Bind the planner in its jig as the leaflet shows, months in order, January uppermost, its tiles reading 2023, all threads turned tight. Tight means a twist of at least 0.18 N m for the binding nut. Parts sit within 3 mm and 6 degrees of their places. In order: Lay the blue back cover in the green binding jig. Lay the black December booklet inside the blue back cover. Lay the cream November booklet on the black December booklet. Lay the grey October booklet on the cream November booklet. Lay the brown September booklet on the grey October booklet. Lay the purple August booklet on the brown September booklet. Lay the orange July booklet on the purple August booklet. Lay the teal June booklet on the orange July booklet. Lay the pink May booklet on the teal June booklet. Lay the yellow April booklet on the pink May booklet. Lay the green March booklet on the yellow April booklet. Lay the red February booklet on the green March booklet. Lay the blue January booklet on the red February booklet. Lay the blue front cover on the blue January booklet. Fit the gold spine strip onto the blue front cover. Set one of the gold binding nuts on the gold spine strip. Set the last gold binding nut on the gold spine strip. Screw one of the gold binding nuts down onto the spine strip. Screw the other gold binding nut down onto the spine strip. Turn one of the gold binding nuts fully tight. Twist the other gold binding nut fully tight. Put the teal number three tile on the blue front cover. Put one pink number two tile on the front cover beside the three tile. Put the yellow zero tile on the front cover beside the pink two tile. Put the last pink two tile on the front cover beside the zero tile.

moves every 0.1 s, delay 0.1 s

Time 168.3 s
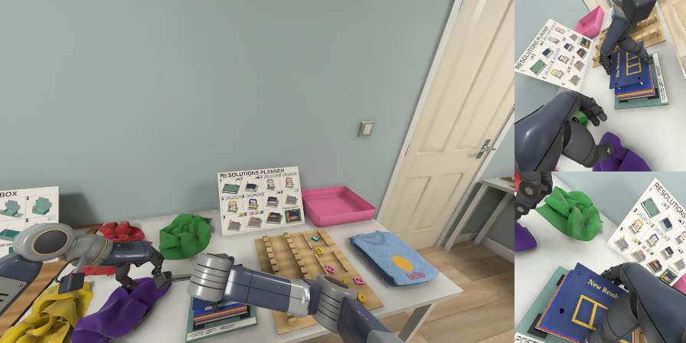C524 R467632333498600501487499599096t514487622i521605624m504605625r488608621l472601604e542614312 L420617328500600500426500433034t515478624i524429626m506429625r490460566l479461560e376597246 E488524

hold
Ri500491503m500496501r500501500
Rr500498500
R501501500r500499500
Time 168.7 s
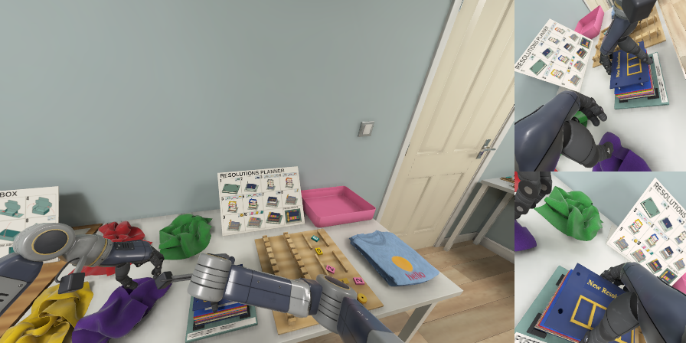C524 R467632333498600501487499599096t515487623i522605625m504604626r487608621l472598606e542614312 L420617328500600500426500433034t515478624i524429626m506429625r490460566l479461560e376597246 E488524

R500502500499500501500
R500503500m500495500r500497501
R501503500499500501500
R501504500
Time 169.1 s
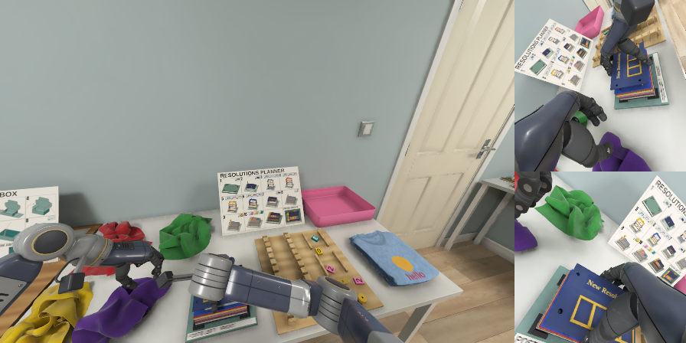C524 R467633333498600500487500599096t515487623i522605625m504604626r487607621l472598606e542615311 L420617328500600500426500433034t515478624i524429626m506429625r490460566l479461560e376597246 E488524

R501505499
R501506499
R501506500
R501506500
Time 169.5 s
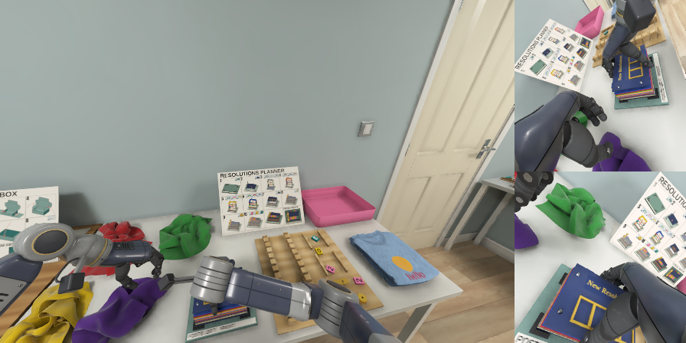C524 R467636333497600500487500599096t515486623i522604625m504604625r487606621l472598606e543616310 L420617328500600500426500433034t515478624i524429626m506429625r490460566l479461560e376597246 E488524

R501505499
R501503499
R501501499t501515504
hold
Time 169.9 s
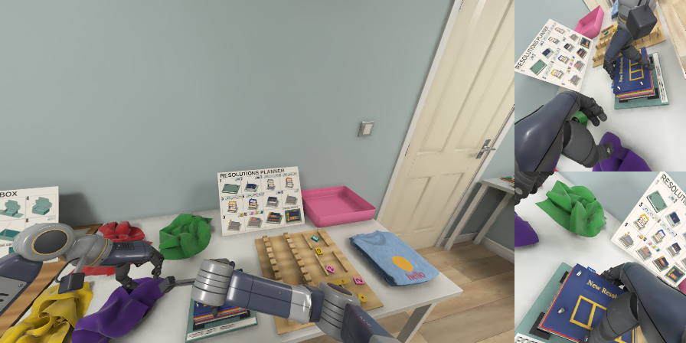C524 R467637333497600500487500599096t515487623i522604625m504604625r487606621l472598606e544617309 L420617328500600500426500433034t515478624i524429626m506429625r490460566l479461560e376597246 E488524

hold
Rt500507502i500496501m500498500r500499500
Rt499500500i500499500m500500501r500501500
Rt499498499i500501499m500502500r500502500l500501499
Rt499497498i500503499m500503499r500503499l500502499
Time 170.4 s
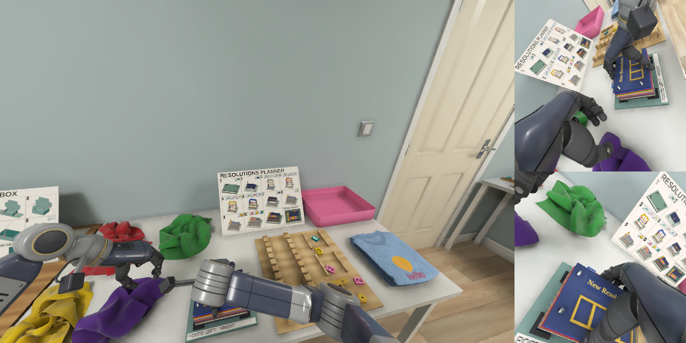C524 R467638333497600500487500599096t515485622i522605624m504605626r487607621l472598606e544617309 L420617328500600500426500433034t515478624i524429626m506429625r490460566l479461560e376597246 E488524

Rt500497498i500504498m500504498r500504498l500504498
Rt500493496i500509495m500509495r500508495l500510494
Rt500495497l500510494
Rl500509494
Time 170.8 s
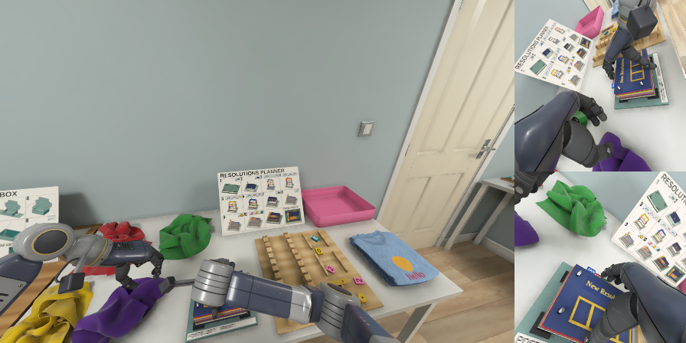C524 R467638333497600500487500599096t514480619i522611621m504612622r487613618l472605602e544617309 L420617328500600500426500433034t515478624i524429626m506429625r490460566l479461560e376597246 E488524

Rl500505496
hold
Rt501501499i499500500l500502498
hold
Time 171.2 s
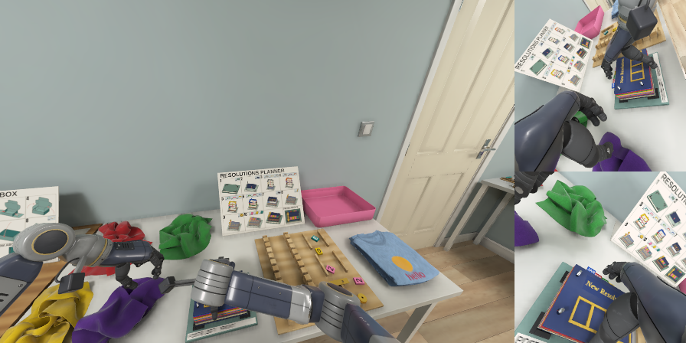C524 R467638333497600500487500599096t515478618i522614619m504615620r487616616l473609599e544617309 L420617328500600500426500433034t515478624i524429626m506429625r490460566l479461560e376597246 E488524

hold
R501498499r500499501
R502495499
R502491500
R504486500
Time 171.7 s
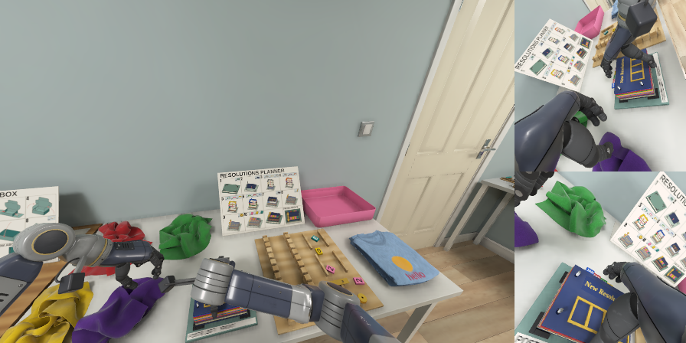C524 R467636333497600500487500599096t516480618i521614619m504615620r487615617l473609599e544617309 L420617328500600500426500433034t515478624i524429626m506429625r490460566l479461560e376597246 E488524

R508482500
R509482501
R508486501e503492506
R506491500
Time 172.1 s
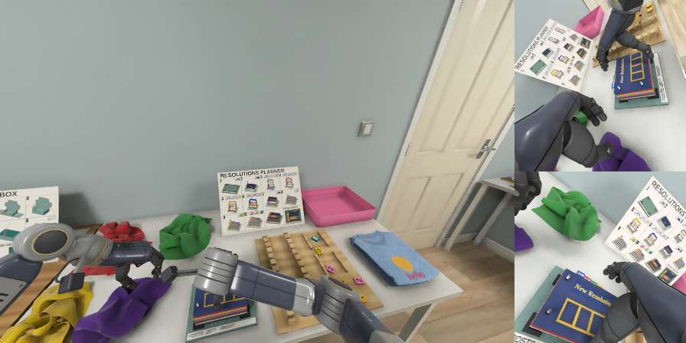C524 R469629334497600500487500599096t515480618i521614619m504615620r487615617l473609599e544615311 L420617328500600500426500433034t515478624i524429626m506429625r490460566l479461560e376597246 E488524

hold
hold
hold
Rm500499500l499503498
Rt499501502i498498502m500483502r500492502
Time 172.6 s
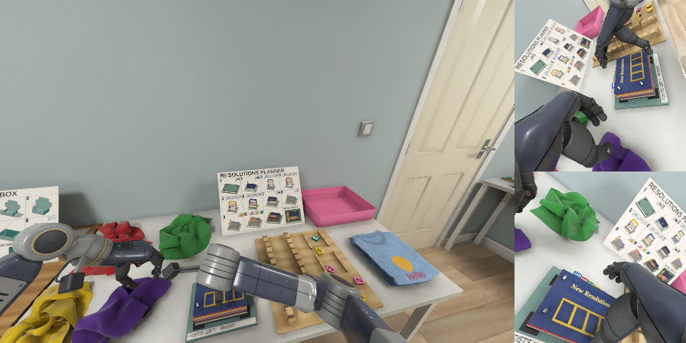C524 R470628334497600500487500599096t515480618i521614619m504615620r487615617l473610599e545613312 L420617328500600500426500433034t515478624i524429626m506429625r490460566l479461560e376597246 E488524

Rt499504504i496495504m500453492r500459500l500481508
Rt500508505i495492504m501434466r502431475l504444503
Ri496492503m502450457r502438454l507430476
Rm502475462r503467451l506450454
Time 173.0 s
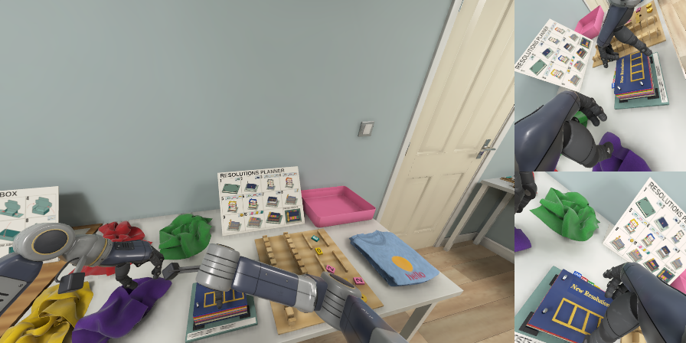C524 R470628334497600500487500599083t515484622i517607623m505556602r487558607l474573607e545613312 L420617328500600500426500433034t515478624i524429626m506429625r490460566l479461560e376597246 E488524

Rr502492471
R501499500l501498484
Rr500499497l501500498
R513500501t500508502i500492501r500500498l500500498
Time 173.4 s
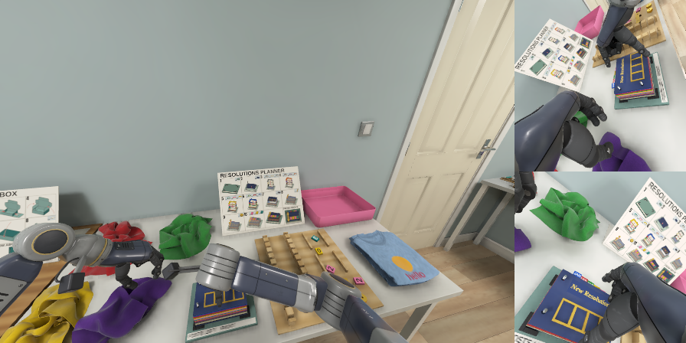C524 R470628334497600500487500599071t515487623i515602625m506544574r490540568l479538562e545613312 L420617328500600500426500433034t515478624i524429626m506429625r490460566l479461560e376597246 E488524

R536501504500499499500t500512502i500488501l500501497
R554503506500498499500t500511501i500490500
R562505507500498500500t500510499e555514478
R564505507500498500500t500509494i500494490e556513471
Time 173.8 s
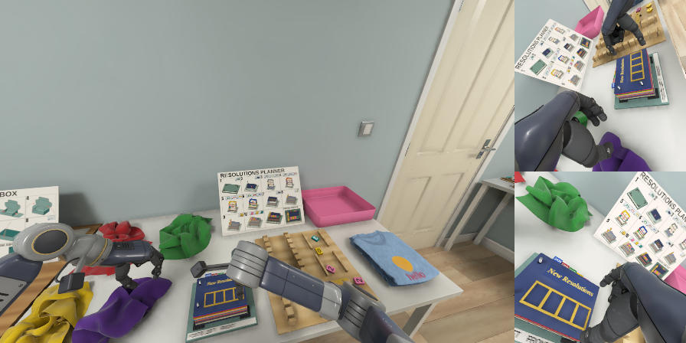C524 R487629336498600500485500599053t515499625i515590626m506544574r490540566l479539560e556617309 L420617328500600500426500433034t515478624i524429626m506429625r490460566l479461560e376597246 E488524

R565505508500498499500t499511488i500490484e552514463
R565506508t501512483i501490483e546513457
R566506508500499499500t501510487i501491490e541511454
R566506508500498499500t501512492i501490496e534509452
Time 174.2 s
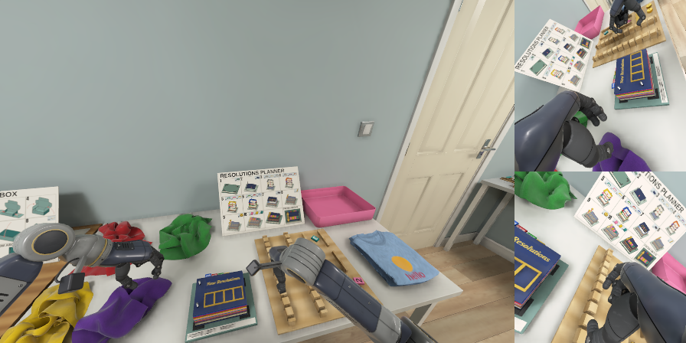C524 R516632340498600500483500599033t516513611i516578609m506544574r490540566l479539560e579623292 L420617328500600500426500433034t515478624i524429626m506429625r490460566l479461560e376598246 E488524

R566506508t500506499i500499500e527507453
R564506507500499499500t500504499i501497499m500500499r500500499l500500499e520505457
R562507507500499499500t500500499i500496500m499500500r500500501e514503462
R555508507500499499500t501502499m499500500e510501469
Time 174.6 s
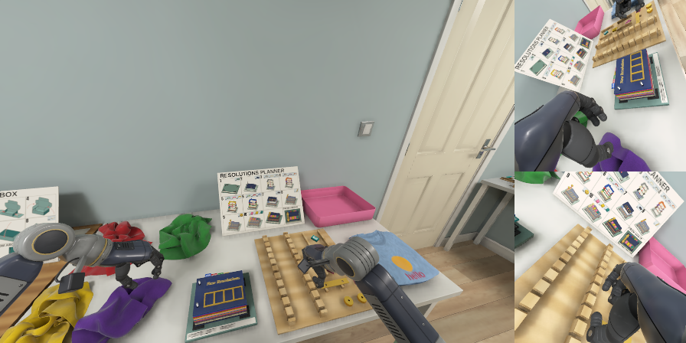C524 R544634344499600500480500598022t516522607i517573608m506544574r490540565l479539560e592627272 L420617328500600500426500433034t515478624i524429626m506429625r490460566l479461560e376597246 E488524

R547509506i500497500m500500501r500500501e506501477
R535509504t500504500e504501484
R523507502t500501500i501497499m501500500r500500499
R513503501t500501500i500499500l500500501
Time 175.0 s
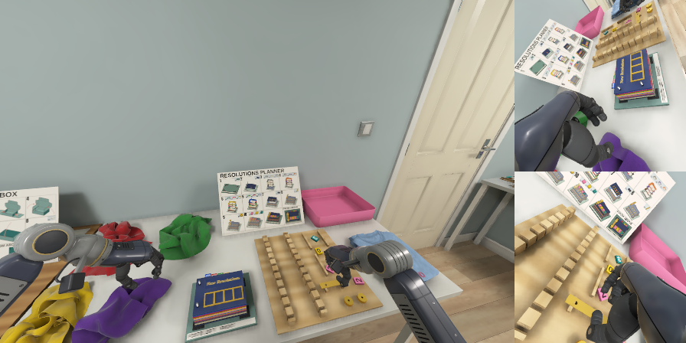C524 R562639346500600500480500598017t517524606i517569608m506543575r490540566l478539559e595627261 L420617328500600500426500433034t515478624i524429626m506429625r490460566l479461560e376597246 E488524

Ri500498500l501500500
R501500499t500501500i499501500
Ri500501500
hold
hold
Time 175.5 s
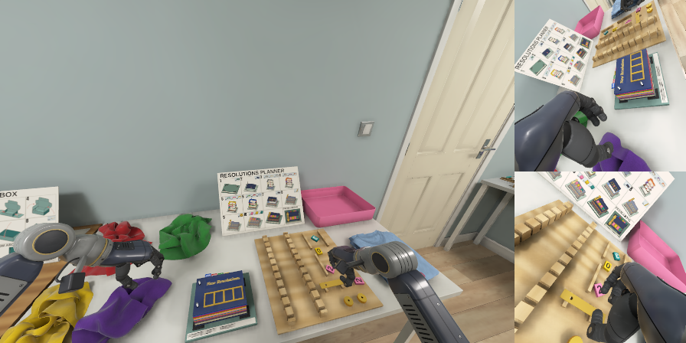C524 R565639347500600500480500598016t517525606i517568608m507543574r490540566l479539559e595627259 L420617328500600500426500433034t515478624i524429626m506429625r490460566l479461560e376597246 E488524

R499499499
hold
R499500499
hold
hold
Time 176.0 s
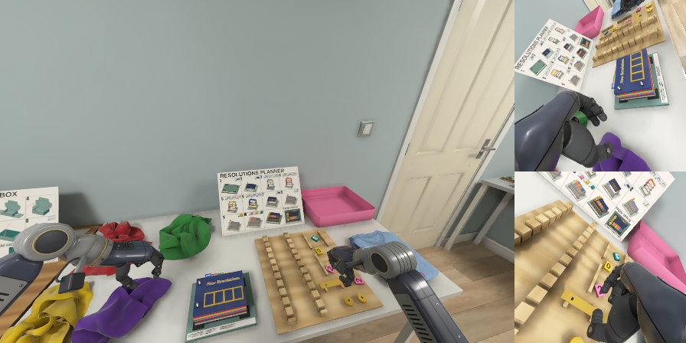C524 R564639347500600500480500598016t517525606i517568608m507543574r490540566l479539559e595627259 L420617328500600500426500433034t515478624i524429626m506429625r490460566l479461560e376597246 E488524

hold
R500509499
R500518500
R500520500
R500519499
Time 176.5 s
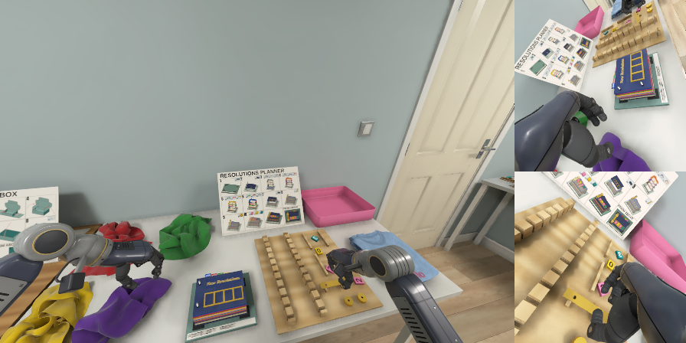C524 R564643347500600500480500598016t517525606i517568608m507543574r490540566l479539559e593630258 L420617328500600500426500433034t515478624i524429626m506429625r490460566l479461560e376597246 E488524

R500516499
R500513499
R500509499
R500506499t500504500i500496500
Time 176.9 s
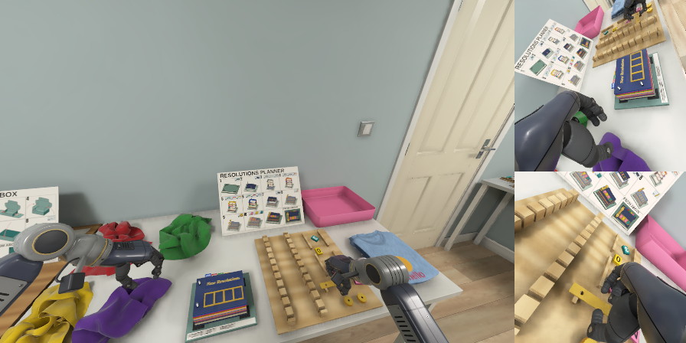C524 R564651347500600500480500598016t517525606i517568608m507543574r490540566l479539559e589633254 L420617328500600500426500433034t515478624i524429626m506429625r490460566l479461560e376597246 E488524

R500503499t501505500i501495500
hold
Ri500496500
Ri500495500
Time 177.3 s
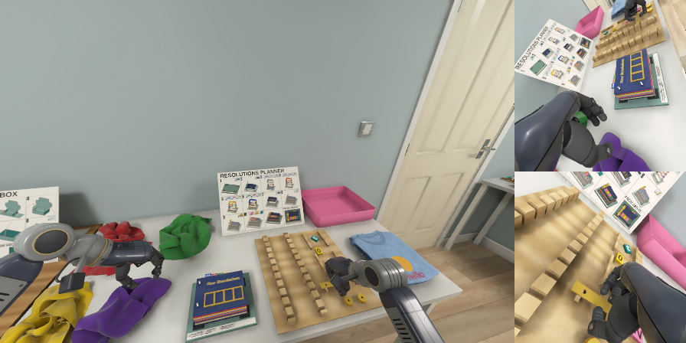C524 R564652347500600500480500598010t518529606i518565608m507543574r490540566l479539559e588634253 L420617328500600500426500433034t515478624i524429626m506429625r490460566l479461560e376597247 E488524

Rt500501500
Rt500502500i501495500
Rt500503500i501495500
Rt500504500i501495500
Rt500501500i500499500
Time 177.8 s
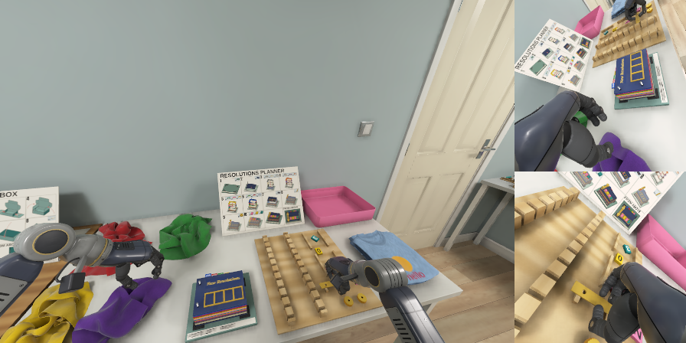C524 R564652347500600501480499598006t518532606i518561608m507543574r490540566l479539559e587634253 L420617328500600500426500433034t515478624i524429626m506429625r490460566l479461560e376597247 E488524

Rt500501498i500497498m500500499
Rt500504497i500495497m500500497r500500497l500500498
R501502499i501495497
Ri501495498m500500497r500500497l501500497
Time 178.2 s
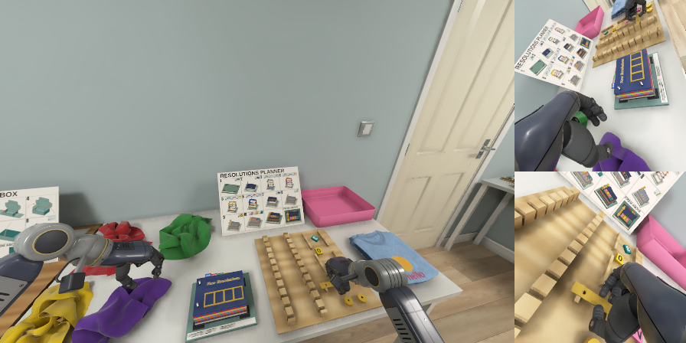C524 R564652347500600501480499598006t518532606i518560608m507543573r490540565l479539559e588634253 L420617328500600500426500433034t515478624i524429626m506429625r490460566l479461560e376597247 E488524

Rm500500497r500500497
Rm500500497r500500497l501500498
Rm500500497r500500497l500500498
hold
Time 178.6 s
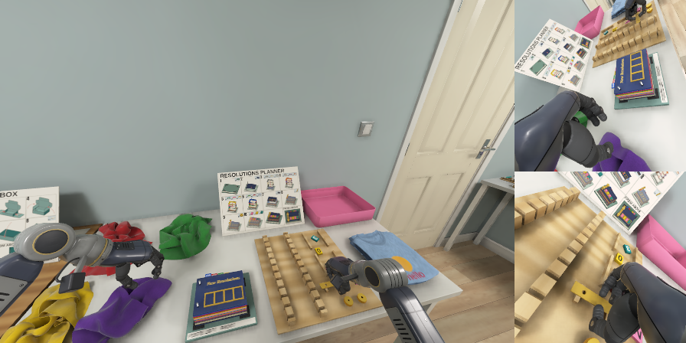C524 R564652347500600501480499598005t518532606i518561608m507544569r490540561l480539556e588634253 L420617328500600500426500433034t515478624i524429626m506429625r490460566l479461560e376597247 E488524

Rm500500497r500500497l500500498
hold
Rm500500497r500501498l500501498
hold
R500500499
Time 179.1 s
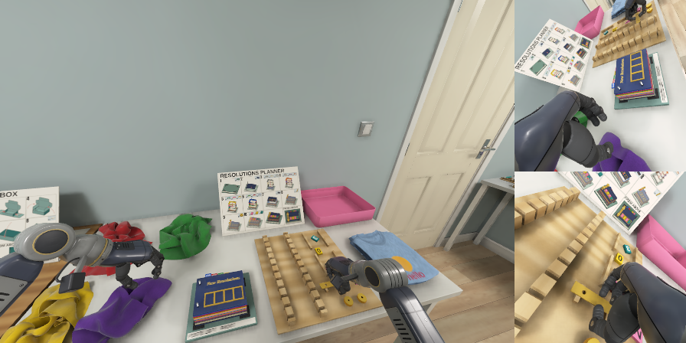C524 R564652347500600501480499598005t518532607i518561608m507544565r491540558l479540553e588634253 L420617328500600500426500433034t515478624i524429626m506429625r490460566l479461560e376597247 E488524

R500498499m500501498r499501499l500501499
R500494499e507495503
R500485499
R497477498500498500500m500501500r500501499l500501499
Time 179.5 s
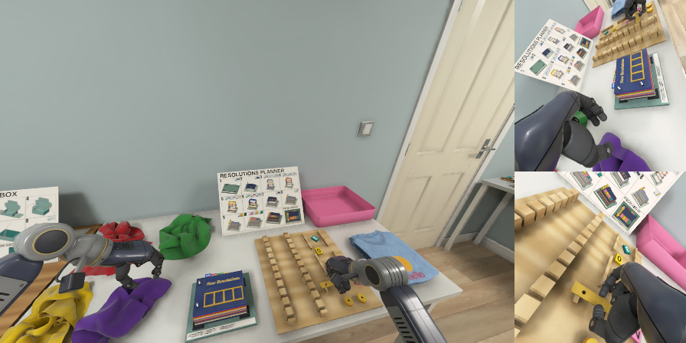C524 R564650347500600500480500598006t518532606i518561608m507544563r490541557l478541552e589633254 L420617328500600500426500433034t515478624i524429626m506429625r490460566l479461560e376597246 E488524

R488472497500494500500
R477469496500488500500
R463469494500481500500
R451471492500476500500e512481533
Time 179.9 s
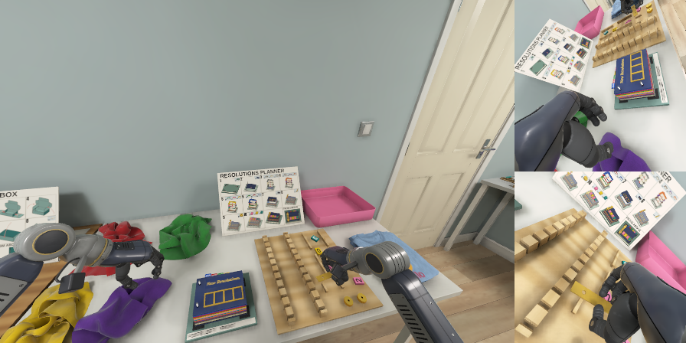C524 R556638346500600500467500594006t518532606i518561608m507545563r490542556l478542551e594628261 L420617328500600500426500433034t515478624i524429626m506429625r490460566l479461560e376597246 E488524

R444478491500474500500e506482536
R440485490500474501500e498486538
R438493490500474501500e491489538
R437497490500475501500e485491538
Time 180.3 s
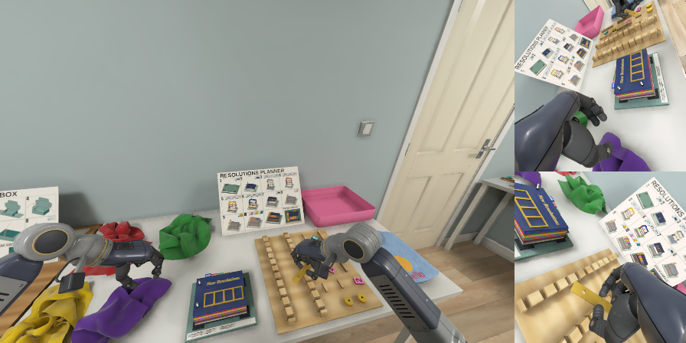C524 R531629342500600500433500574006t518532606i518561608m507545563r490542556l478542551e597620276 L420617328500600500426500433034t515478624i524429626m506429625r490460566l479461560e376597246 E488524

R436499489500475501500e479490540
R436500489500475500500e474490540
R436500490500475501500e469488540
R436500490500475501500e464487539
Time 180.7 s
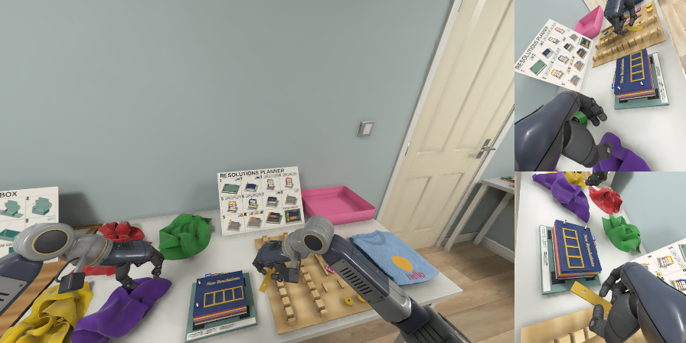C524 R502629337501600500410501543006t518532606i518561608m507545563r490542556l478542551e588615294 L420617328500600500426500433034t515478624i524429626m506429625r490460566l479461560e376597246 E488524

R436500490501476501500e459487536
R436500490501476501500e454486533
R439501490500476501500e451486528
R444502491500478501500e452487521
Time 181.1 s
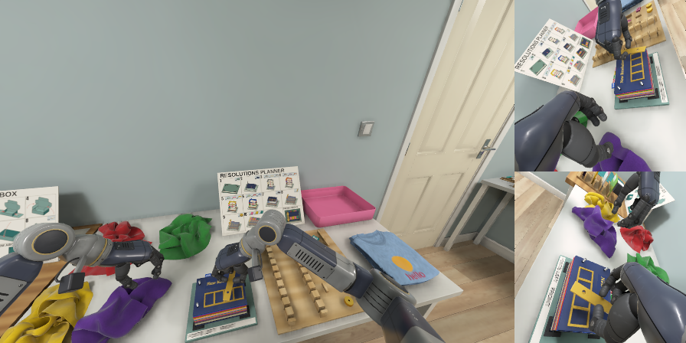C524 R474629333501600500400501506006t518532606i518561608m507545563r490542556l478542551e570609311 L420617328500600500426500433034t515478624i524429626m506429625r490460566l479461560e376597246 E488524

R454505493500483501500e459491513
R466509495501487501500e469495506
R480509497501492501500
R490506499500496501500
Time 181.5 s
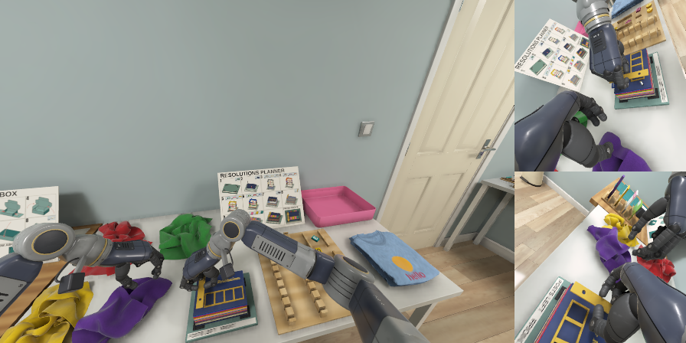C524 R455632330501600500402501481006t518532606i518561608m507545563r490542556l478542551e552604317 L420617328500600500426500433034t515478624i524429626m506429625r490460566l479461560e376598246 E488524

R497503499
hold
hold
hold
hold
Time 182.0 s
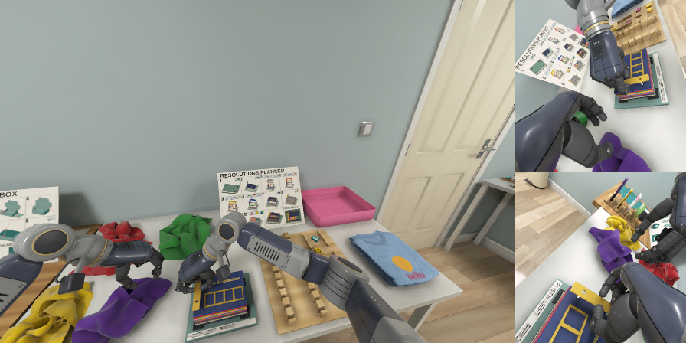C524 R453633330500600500402500479006t518532606i518561608m507545563r490542556l478542551e549604317 L420617328500600500426500433034t515478624i524429626m506429625r490460566l479461560e376598246 E488524

R502500500
hold
R502499500
hold
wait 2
